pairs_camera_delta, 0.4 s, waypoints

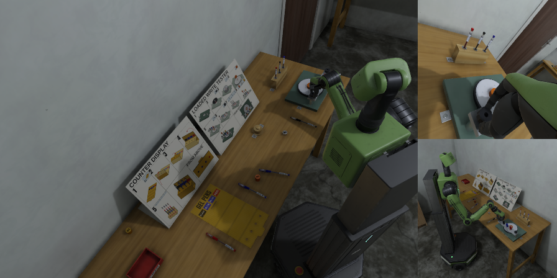R 555 -240 1593, 11 59 80, -10 -79 60, 12, tips 13 29 125, 15 66 125, 6 45 69, -10 42 62. Base. Camera 1294, -11 -59 -80

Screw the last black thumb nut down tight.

position x=-1 y=+0 z=-1 grip=+5 thumb thumb_x=-8 thumb_y=-3 thumb_z=+0 index index_x=+8 index_y=+3 index_z=+0 middle middle_x=+0 middle_y=+0 middle_z=-1 ring ring_x=+0 ring_y=+0 ring_z=+0 | base forward=+0 left=+0 turn_left=+0.0
